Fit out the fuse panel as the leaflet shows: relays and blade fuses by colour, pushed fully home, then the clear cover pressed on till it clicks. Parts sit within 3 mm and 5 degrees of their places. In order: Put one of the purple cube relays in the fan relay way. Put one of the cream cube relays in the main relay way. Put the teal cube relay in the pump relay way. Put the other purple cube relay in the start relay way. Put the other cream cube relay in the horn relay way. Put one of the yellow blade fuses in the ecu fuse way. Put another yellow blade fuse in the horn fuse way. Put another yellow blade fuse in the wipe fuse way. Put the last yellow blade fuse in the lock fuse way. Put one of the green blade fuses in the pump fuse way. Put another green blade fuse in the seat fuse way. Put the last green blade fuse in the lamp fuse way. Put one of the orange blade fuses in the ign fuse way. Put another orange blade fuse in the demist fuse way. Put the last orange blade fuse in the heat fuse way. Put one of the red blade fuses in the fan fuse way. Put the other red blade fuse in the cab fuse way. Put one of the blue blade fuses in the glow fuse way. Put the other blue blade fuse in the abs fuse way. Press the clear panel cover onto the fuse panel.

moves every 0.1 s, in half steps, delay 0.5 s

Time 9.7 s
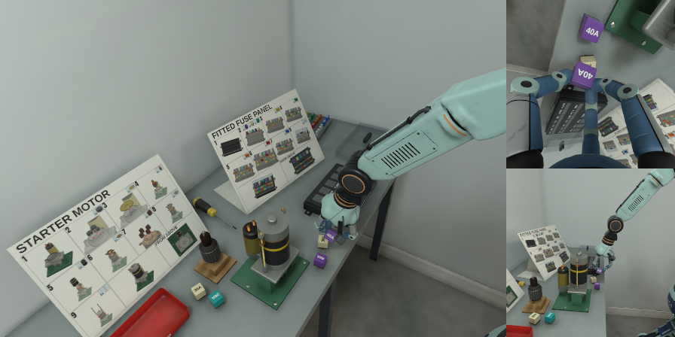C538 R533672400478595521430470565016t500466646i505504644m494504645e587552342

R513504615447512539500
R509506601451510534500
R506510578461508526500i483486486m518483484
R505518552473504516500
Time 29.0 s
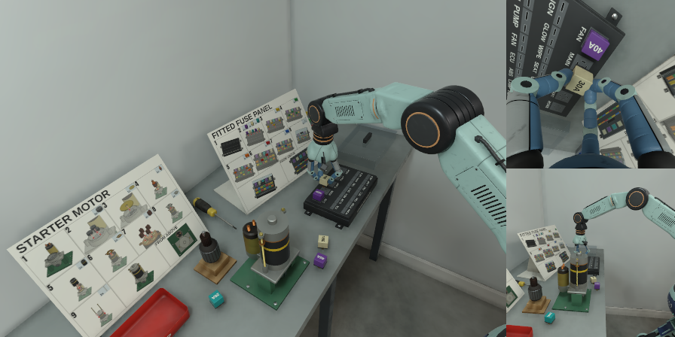C538 R535675455501600504419498559014t500466646i504503645m494503644e575585380

R500512500
R500522500
R500524500
R500518500
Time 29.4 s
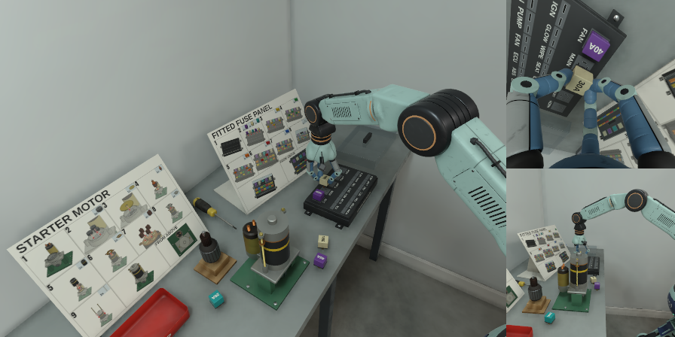C538 R535674455502600504419499559014t500466646i504503645m494503644e574586380

R500514500
R500510500
hold
R501504499
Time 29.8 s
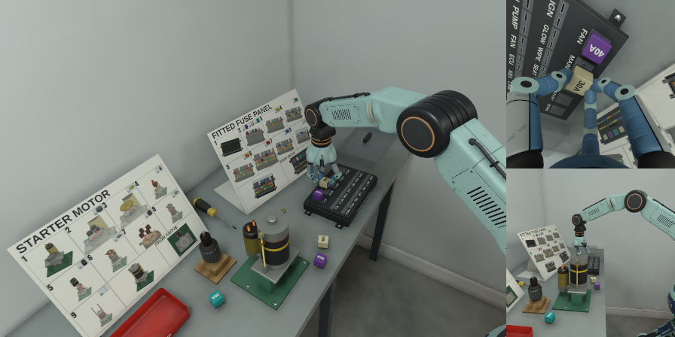C538 R535678455502600504419499559014t500466646i504503645m494503644e574587381

hold
Ri464478459
hold
R501512499
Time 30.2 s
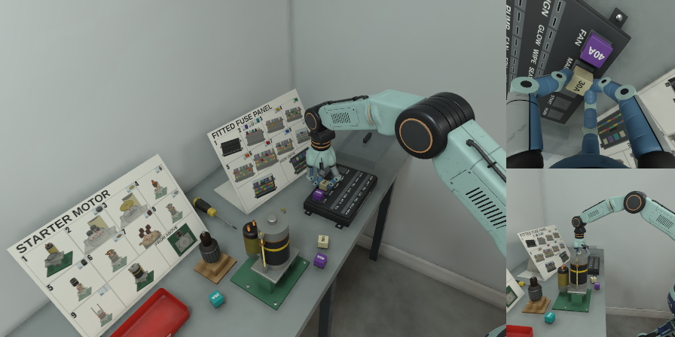C538 R535680455502600504419499559014t500466646i504503645m494503644e573588381

R501520499
R501526499
R501530499
R501532499
R501532501
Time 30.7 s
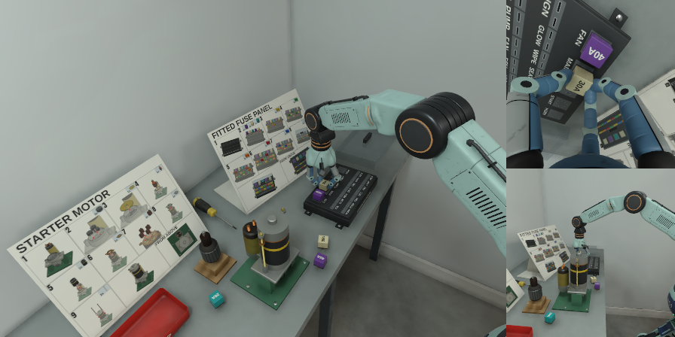C538 R535680455502600504419499559014t500466646i504503645m495503644e573588381

R501530501
R500520500
R500510500
R499498501
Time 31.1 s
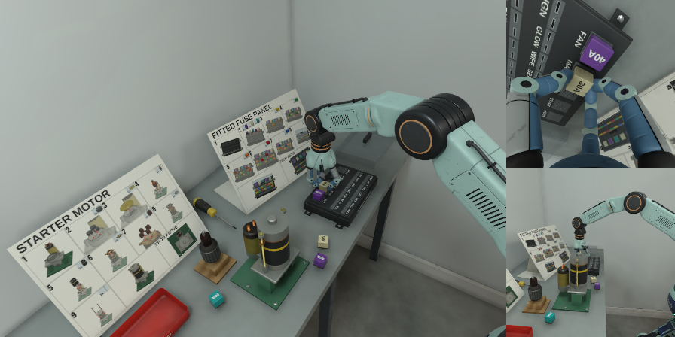C538 R535682455502600505419499559014t500466646i504504645m495504644e573589381

R499496501
Ri464478458
hold
hold
Rt500497499i492494492m508495494
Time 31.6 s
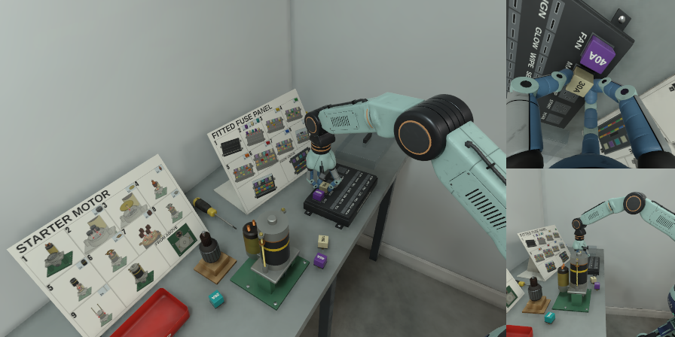C538 R535683455502600504419499559014t500466646i504504645m495504644e573589381

Rt500482499i511505501m490505502
R500498500t500476498
Rt500480498
Rt500500501
Rt500511502
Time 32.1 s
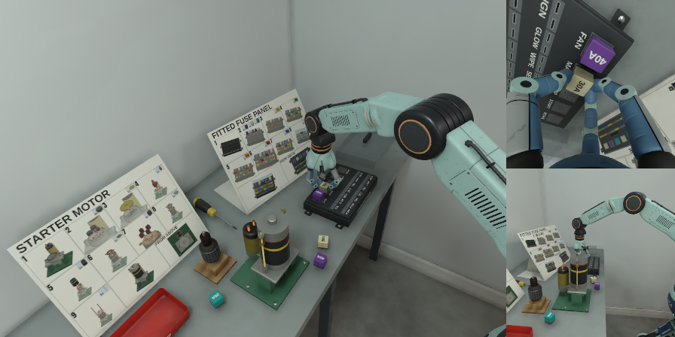C538 R535683455502600504419499559014t500466646i504503645m495503644e573589381

Rt500513502
hold
hold
hold
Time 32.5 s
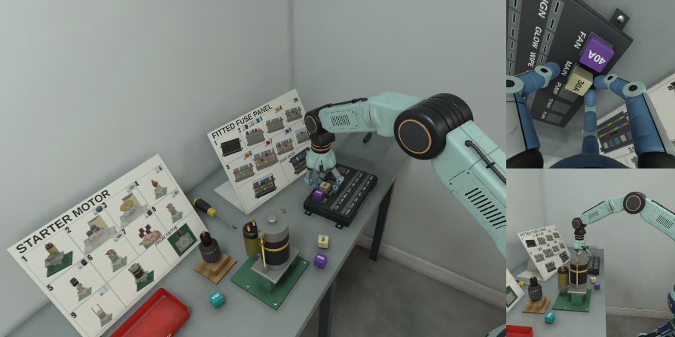C538 R535682455502600504419499559043t500443644i514508646m486508646e573589381

hold
R500482500
R497464497
R481458486
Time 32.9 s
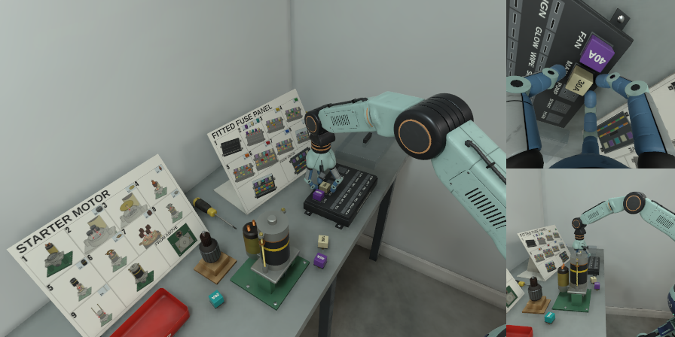C538 R535682455502600504419499559036t500456646i515508646m485508646e573589381

R459458471500502500500
R432456453500504500500
R413454436499506501500
R402452429499506501500
R402452429497506500500
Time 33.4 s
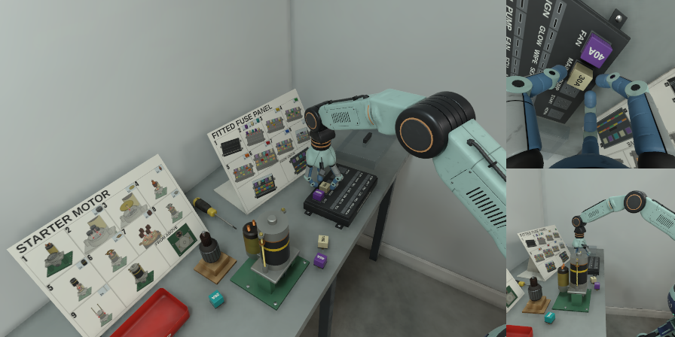C538 R534677454502600504419499559036t500457646i515508646m485508646e573586379

R405450429497506500500
R406450428499506501500
R412450425499506501500
R413448420499506501500
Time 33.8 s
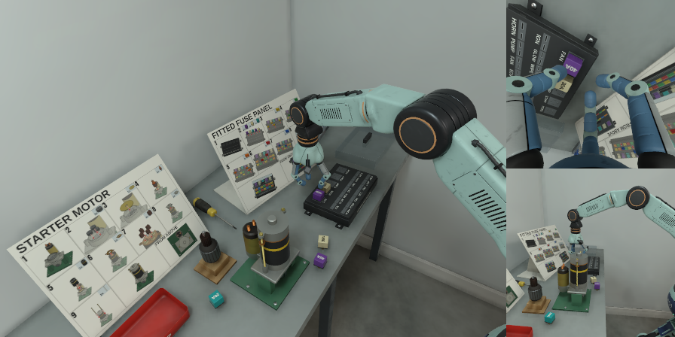C538 R519667442501600504421499562036t500457646i515508646m485508646e567583372

R418446417499506501500
R422446413499506501500
R425454407499508501500
R425468404499508501500
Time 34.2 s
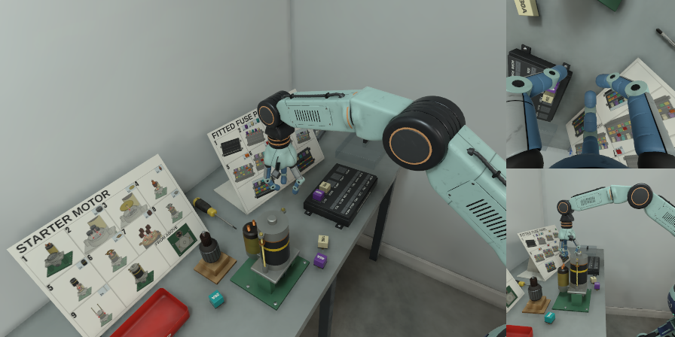C538 R498656426501600503424499565036t500457646i515508646m485508646e559583364

R426498402497506500500
R430528404497506500500
R438562413499508501500
R447586424499508501500
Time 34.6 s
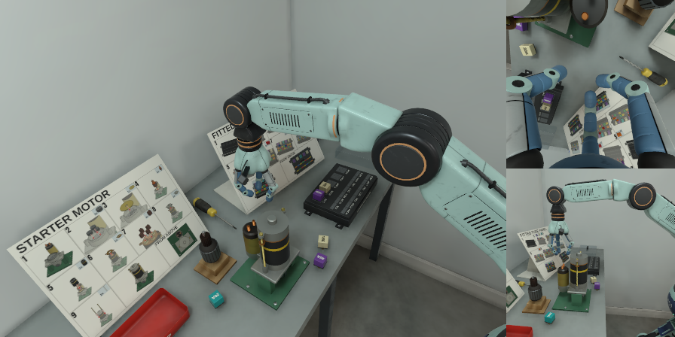C538 R481644407500600502428499569036t500457646i515508646m485508646e552585356

R453598432499506501500
R455602436499506501500
R460600443499506501500
R466596451499504501500
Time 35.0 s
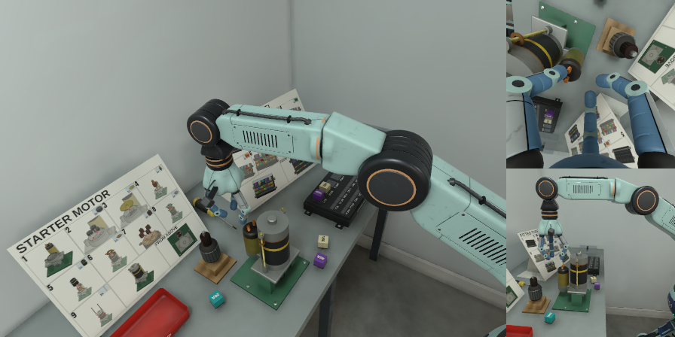C538 R465646385501600501432499573036t500457646i515508646m485508646e543590347

R480574471
R492550488
R500524497
R500506500
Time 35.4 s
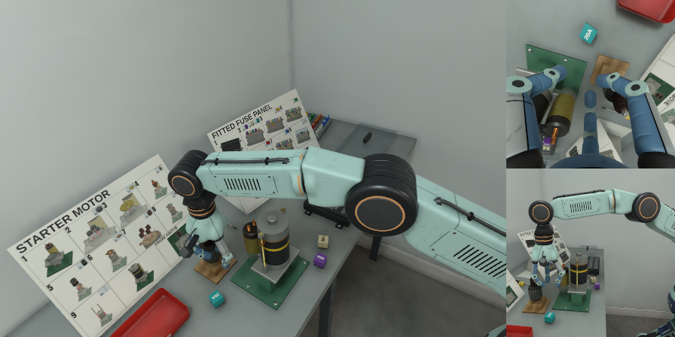C538 R455668370501600501436500576036t500457646i515508646m485508646e536599342

hold
hold
R500516500
R501530499
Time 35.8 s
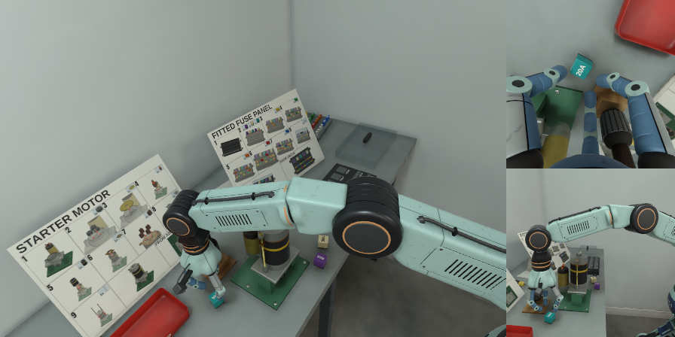C538 R452682364500600500437500577036t500457646i515508646m485508646e534604341

R501536499
R503532500
R501520501
R500506500
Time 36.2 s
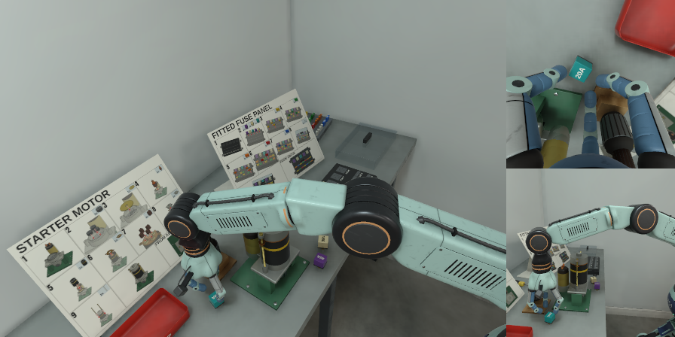C538 R452683364500600500437500577036t500457646i515508646m485508646e533604341

hold
hold
Rt500504500i496498500m504498500
hold
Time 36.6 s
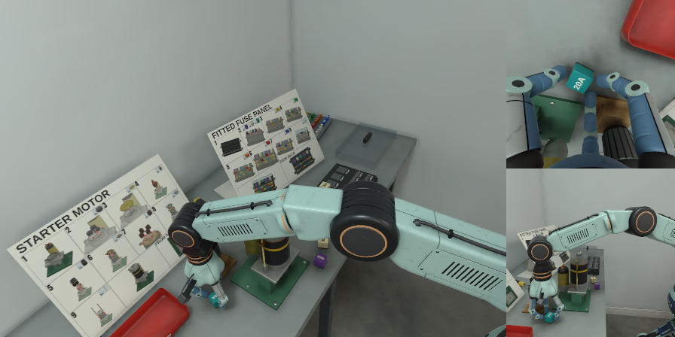C538 R452690364500600500437500577036t500457646i515508646m485508646e533606341

Rt500504500m504498500
Rt500504500i496498500m504498500
Rt500504500i496498500m504498500
R500496500t500504500i496498500m504498500
R500482500t500504500i496497500m505498500
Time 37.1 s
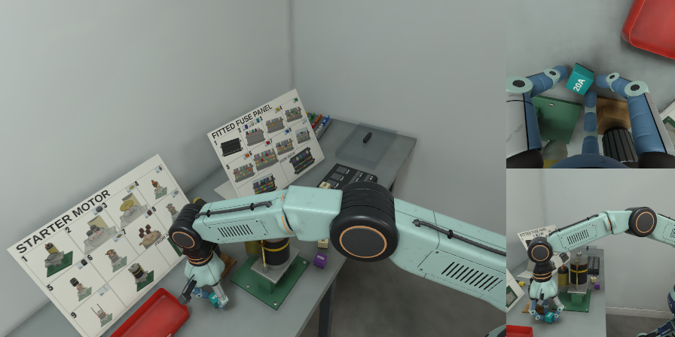C538 R452690364500600500437500577031t500459646i512507646m487507647e533606341

R500464500t500499500i496497500m505497500
R504432504t500500501i499499499m503497499
R508404512t500515496i483490488m516489488
R517388523500498500500t500530488i469482471m531482470
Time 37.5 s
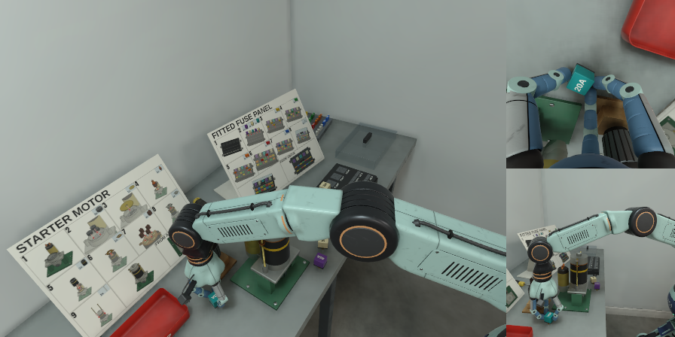C538 R452690364500600500437500577022t500463646i509505647m491505647e533606341

R525386533t500539480i462478457m538478456
R535392547499496499500
R543402560t500538481i463478458
R551414569500496500500t500537482
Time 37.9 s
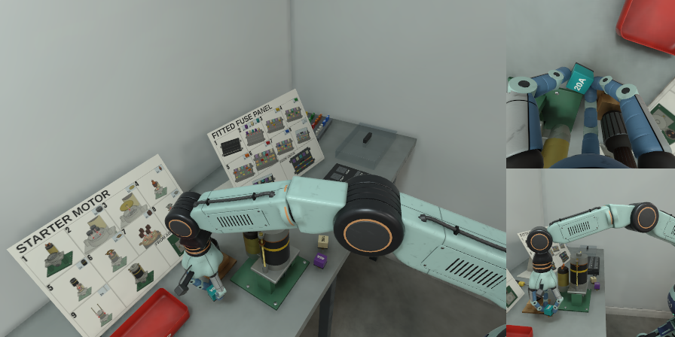C538 R453676365500600500437500577018t500463647i506503646m494503647e535600341

R558426576501494499500t500536482
R567442584501494499500
R572460591500494500500
R577484595500494500500
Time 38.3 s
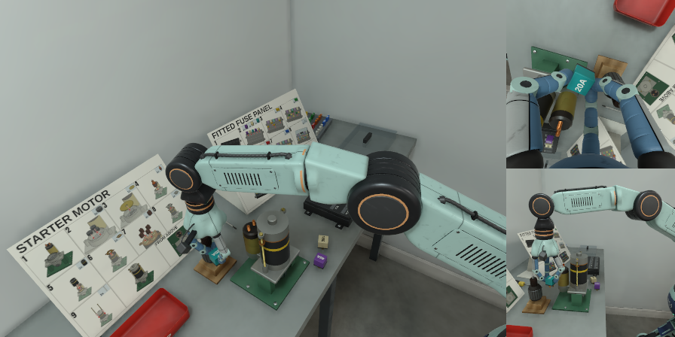C538 R460652375500600500435500576014t500466645i505504645m496504645e541591345

R578508590500492497500
R578532587500492497500
R576550583500494500500
R577556582501496501500
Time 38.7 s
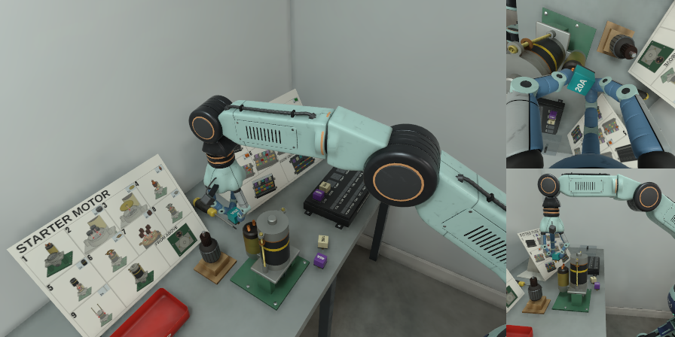C538 R474639394499600500431499573014t500466645i505504645m496504645e550583352

R579554580501494499500
R578548577501494499500
R581542580500494500500
R586532581500494500500
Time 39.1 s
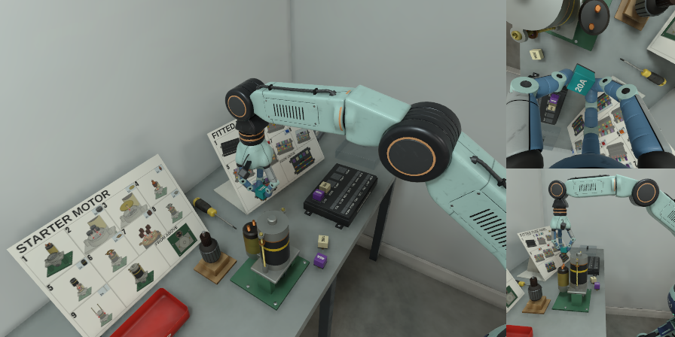C538 R490645413500600500427500569014t500466645i505504645m496504645e558580360

R589524584500494500500
R590516582
R590512582501496499500
R587514580501494499500
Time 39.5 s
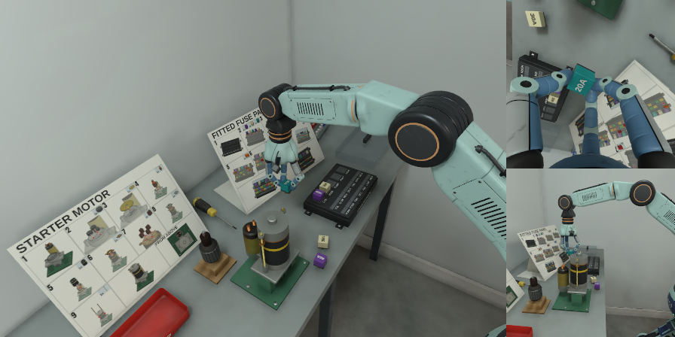C538 R508656431500600500424500565014t500466645i505504645m496504645e565580368

R582524573501494499500
R563544556
R542562537501498501500
R521558519
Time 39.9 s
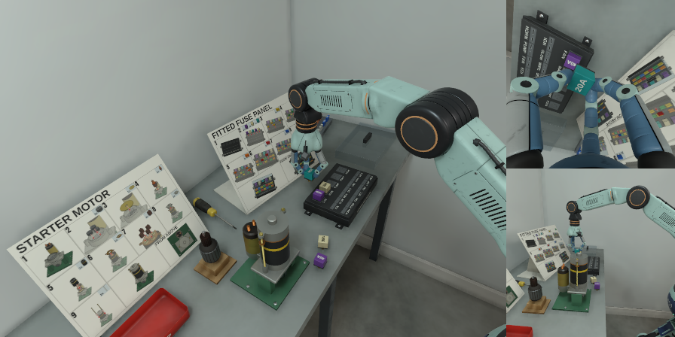C538 R527660450500600500422500563014t500466645i505504645m496504645e573584378

R506544505
R500522500501500499500
hold
hold
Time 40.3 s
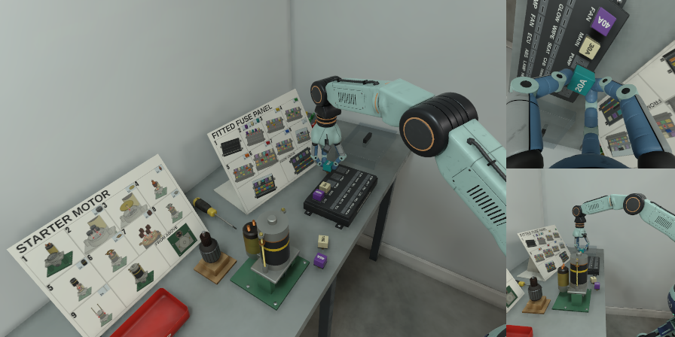C538 R541669463500600500420500560014t500466645i505504645m496504645e578592386

R500512500
R501522501499502501500
R501522501
R501518501500502503500
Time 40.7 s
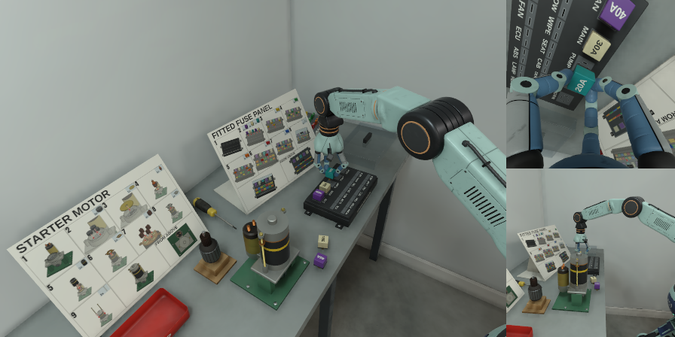C538 R542675464500600500420500560014t500466645i505504645m496504645e578594387

R501514499
R500510500
hold
hold
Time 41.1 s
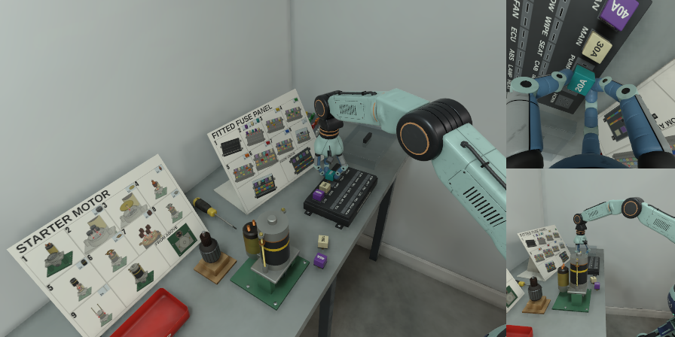C538 R542678464499600500420500561014t500466645i505504645m496504645e578595388

hold
R500510500
R500518500
R500522500
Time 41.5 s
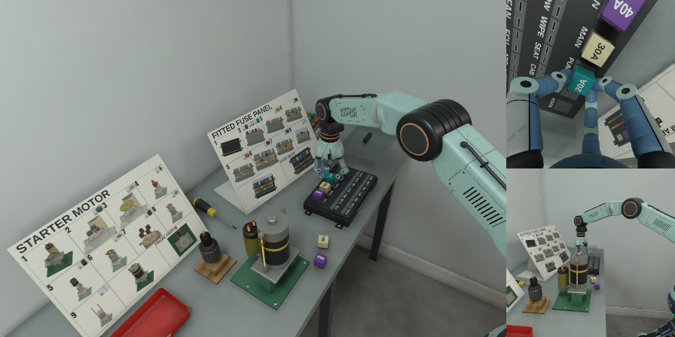C538 R542681464498600500421499561014t500466645i505504645m496504645e578595388

R500526500i463478458
R500528500
R500530500
R499526501
R499520501
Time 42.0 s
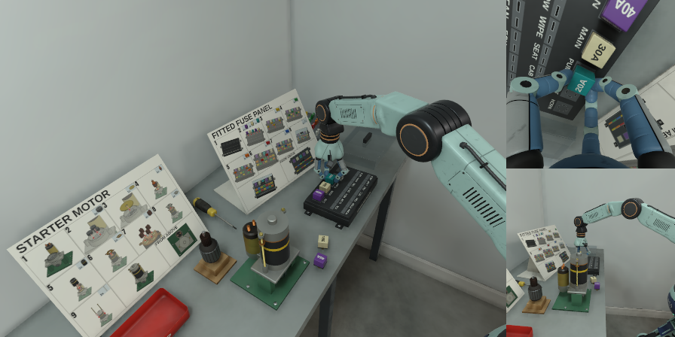C538 R542682464499600500421499561014t500467645i505504645m496504645e578596388

R499508501
R499496501
R499494501
hold
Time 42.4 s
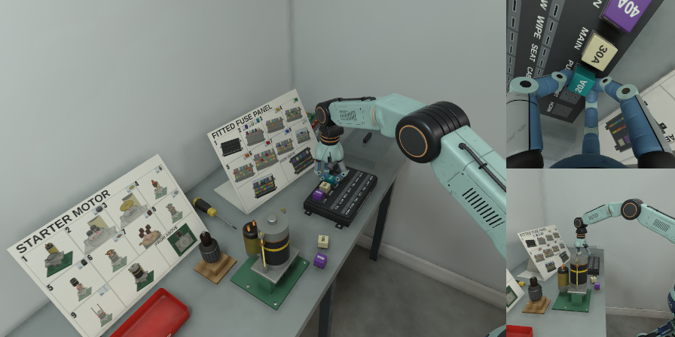C538 R542683464499600500421499561014t500467645i505504645m496504645e577597389

hold
Rt500496500i491494492m509493492
Rt500482499i510505501m489505501
R500496500t500477498
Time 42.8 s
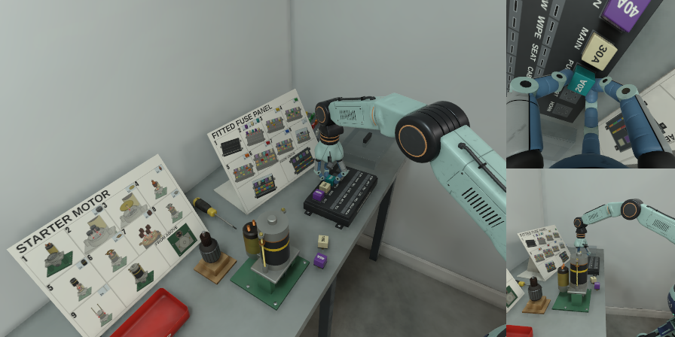C538 R542683464499600499421499561014t500467645i505504645m496504645e578596388

Rt500480498
R501500499t500500501i505503502
Rt500510502
Rt500512502
Rt500507501
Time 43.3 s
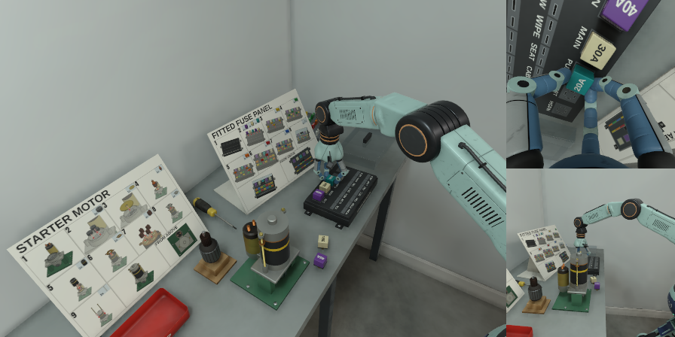C538 R542683464498600500421499561025t500457645i508504644m492504645e578596388

Rt500503501
hold
hold
R500484500
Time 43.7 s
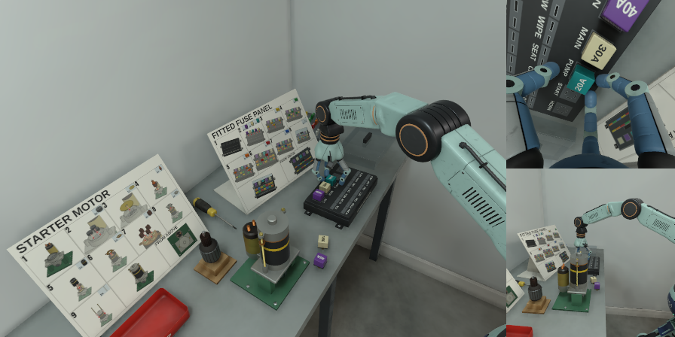C538 R542682464498600500421499561039t500452646i515509647m485509646e578596388

R499462499
R495432488500494500500
R488414474500484500500
R474426442500466500500
